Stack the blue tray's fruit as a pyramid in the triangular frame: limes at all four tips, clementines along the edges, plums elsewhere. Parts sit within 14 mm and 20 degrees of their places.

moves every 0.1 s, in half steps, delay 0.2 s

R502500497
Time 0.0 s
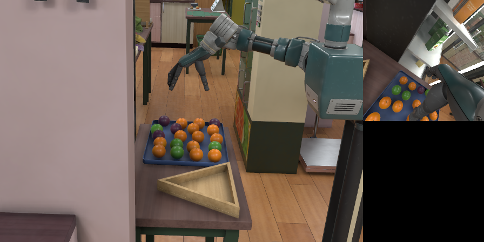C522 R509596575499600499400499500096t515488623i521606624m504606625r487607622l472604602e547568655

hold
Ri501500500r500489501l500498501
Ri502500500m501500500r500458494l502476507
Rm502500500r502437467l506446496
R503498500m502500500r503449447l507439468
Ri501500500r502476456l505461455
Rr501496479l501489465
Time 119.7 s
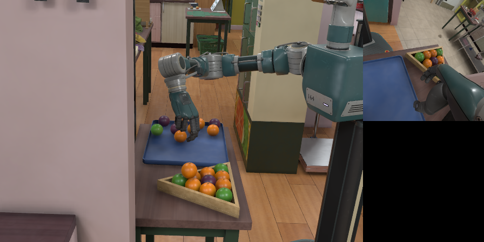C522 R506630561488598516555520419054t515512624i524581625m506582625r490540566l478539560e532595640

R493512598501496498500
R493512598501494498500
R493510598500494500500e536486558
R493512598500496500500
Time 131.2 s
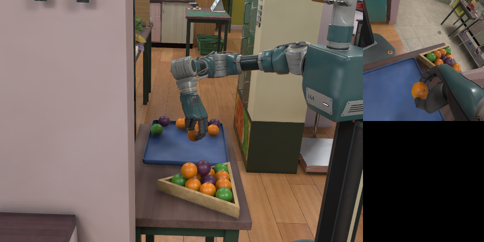C522 R515635571490598518549521415038t515520624i523573625m506572626r490541558l478541552e538598651

R541484398e474498419
R541486398e478494414
R540488402e483496414
R534502420e491504430
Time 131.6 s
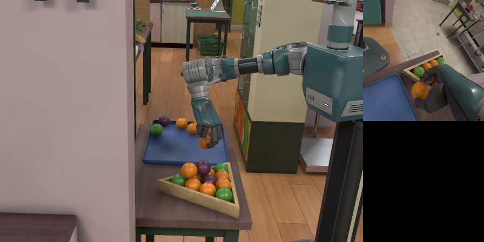C522 R525631546490598518549521415038t515520624i523573625m506572626r490543556l478541551e531598633

R526514444e497506452
R514512473e500506477
hold
R503500500
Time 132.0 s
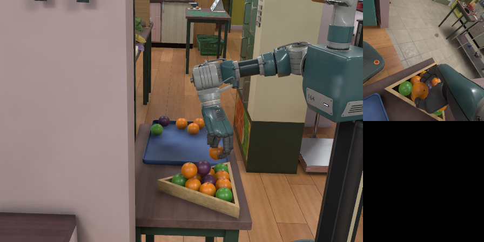C522 R531632529490598519549521415038t515520624i523573625m506572626r490543556l478541551e528598618

hold
hold
hold
R501520498t499510498i500495499
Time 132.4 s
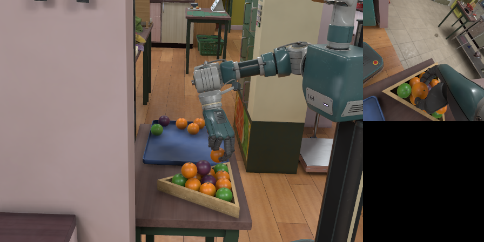C522 R532632528490598518549521415038t515520624i523573625m506572626r490543556l478541551e528599617

R501540498
R501536498
R503520500
hold
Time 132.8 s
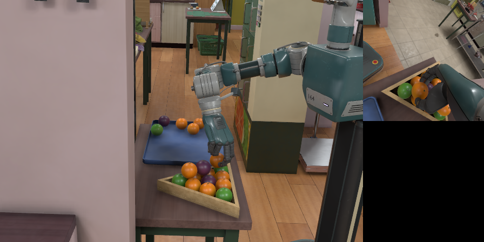C522 R532638528490598518549521415038t514520624i524572625m506572626r490543556l478541551e529601617

hold
hold
R501500498t500505500i500498500m500497499
Rt501500500i500499500m500499500
R504500498t500499500i500501500m500501500
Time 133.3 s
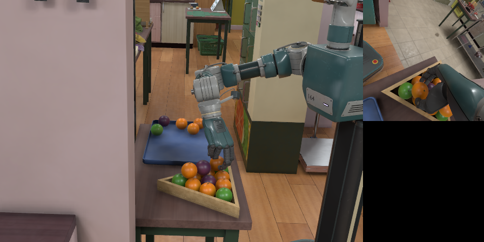C522 R532639528490598518549521415038t514519624i524572625m506573626r490543556l478541551e529602618

R504500498t500499500i500502500m500502500
Rt500499500i500503500m500503500
Rt500498500i500503500m500503500
Rt500494500i500506500m500507500r500498504l500499503
